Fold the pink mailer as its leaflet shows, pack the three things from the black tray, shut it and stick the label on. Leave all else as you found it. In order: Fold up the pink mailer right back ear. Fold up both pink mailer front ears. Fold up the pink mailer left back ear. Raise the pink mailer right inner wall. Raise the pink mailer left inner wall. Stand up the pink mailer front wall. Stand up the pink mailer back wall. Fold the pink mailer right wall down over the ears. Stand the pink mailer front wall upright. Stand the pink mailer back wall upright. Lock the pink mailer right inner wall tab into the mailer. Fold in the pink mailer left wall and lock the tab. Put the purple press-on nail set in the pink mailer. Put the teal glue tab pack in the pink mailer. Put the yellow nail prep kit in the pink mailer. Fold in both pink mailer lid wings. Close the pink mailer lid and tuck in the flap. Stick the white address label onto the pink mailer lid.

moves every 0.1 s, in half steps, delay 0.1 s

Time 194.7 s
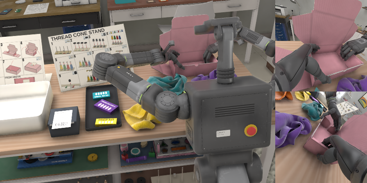C533 R597704624487599499402487486019t516533623i522567625m504568624r487568621l473567609e668669567 L551694615575564517512511401096t516519619i521388621m504387621r492390620l471392600e460651532

Rt502524490i499484496
R506510499498500500500t502525489i499483495
R510510500496500510500
R516512501496500524500t503527488i499482494m500493498l500499500e517520493
R520510501495500532500
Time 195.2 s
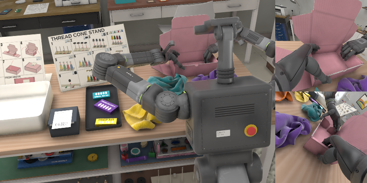C533 R597704624482598497403482486019t515534623i521568625m504568624r487568621l473567609e668670567 L551694615575564517512511401096t516519619i521388621m504387621r492390620l471392600e460651532

R520510501494500534500t503527487i499479493m500492497r501496499
R518510503494500534500
R514508502495502532500t503526488i499477492m500490496r501494499
R506506501498502512500t503526488i499475491m500488496l500496500
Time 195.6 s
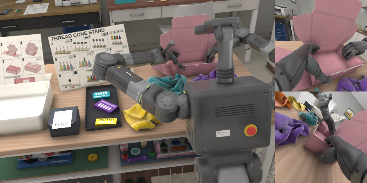C533 R599705624460592494409460486015t516538621i521568625m504569624r488569621l473569609e672677565 L551694615575564517513511401096t516519619i521388621m504387621r492390620l471392600e460651532

R500504500502502488500
R496502499505502472500r500494498
R494504499504502466500i498478492l500495499
R492506497504502462500t503527487i498477492e480454513
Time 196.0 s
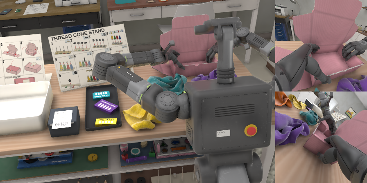C533 R599704624468595496407468485013t516538622i522565625m504566624r488566621l473567609e672677565 L551694615575564517512511401096t516519619i521388621m504387621r492390620l471392600e460651532

R492508497504502462500e478454512
R496510499504500474500t504530486r500497500e482468509
R498510500502500488500
R502512500t504532484i500481493m500494499
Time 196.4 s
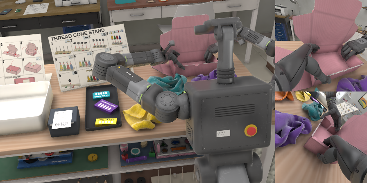C533 R598704624487599498402487485012t515536623i521563624m504563623r487564620l473564608e668669567 L551694615575564517512511401096t516519619i521388621m504387621r492390620l471392600e460651532

hold
hold
R506512501498500510500
R510510500496500524500
R514510500494500534500
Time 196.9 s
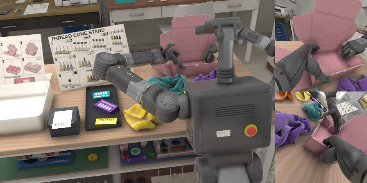C533 R598704624485599498402485485012t516536623i522563624m504563623r487564621l473564608e669669567 L551694615575564517512511401096t516519619i521388621m504387621r492390620l471392600e460651532

R514510500494500535500r500497499
R512510500494500535500
R510508502495500532500t503528486i498479492m501492497r501495499
R504506501498502510500
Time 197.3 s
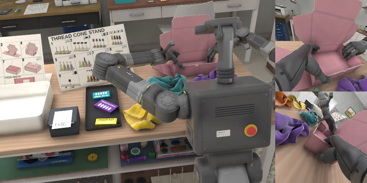C533 R599704624462593495409462486009t516539622i522563625m504564624r487564621l472567609e672677565 L551694615575565517512511401096t516519619i521388621m504387621r492390620l471392600e460651532

R498506500502502488500
R496506499502502476500e491466507
R492506499503500470500
R490506496504500466500t503528486i498479492m500492497r500495499l501497500
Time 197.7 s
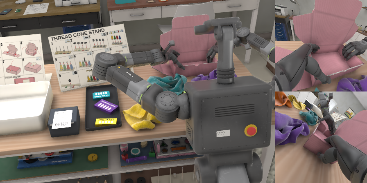C533 R599704624466594495407466486008t516540622i522562625m505563624r488563621l473566609e672676565 L551694615575565517512511401096t516519619i521388621m504387621r492390620l471392600e460651532

R489508496506500465500
R492510497504502474500
Rt503531485m500494499l499500500
Rt503532483i498483493m500496499l499500500
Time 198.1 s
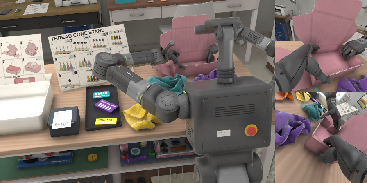C533 R598704624485599498402485485007t516538623i522560624m505560623r488560621l474563609e669669567 L551694615575565517512511401096t516519619i521388621m504387621r492390620l471392600e460651532

hold
R496510499
R496510499
R494510499500498490500
R490512498502498476500
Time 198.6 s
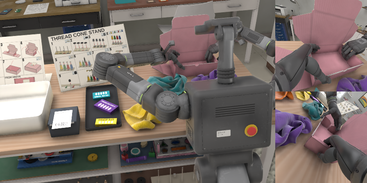C533 R599704624487599499402487486005t515539622i521558624m504559623r488560621l473563609e669669567 L551694615575565517512511401096t516519619i521388621m504387621r492390620l471392600e460651532

R490510498504500476500t502516493i500492497m500498499
R494508499501500496500t500501500i500500501m500500501r500501500
R498504500498500514500t500499500i500502501m500502501r500502500l500501500
R500498498496500522500i500502500m500503500r500503500l500502500
